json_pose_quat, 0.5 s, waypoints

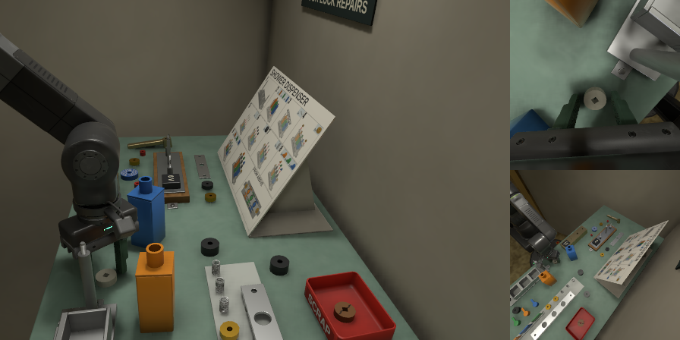R 466 -49 17, -1 1 -100, -83 -56 0, 47. Camera 551 -613 498, 25 86 -45, 97 -24 8
{"arm": {"position": [0.466, -0.049, 0.017], "rotation": [0.001, -0.884, 0.468, 0.003], "gripper": 0.047}}

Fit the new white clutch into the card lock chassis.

{"arm": {"position": [0.466, -0.049, 0.023], "gripper": 0.000}}
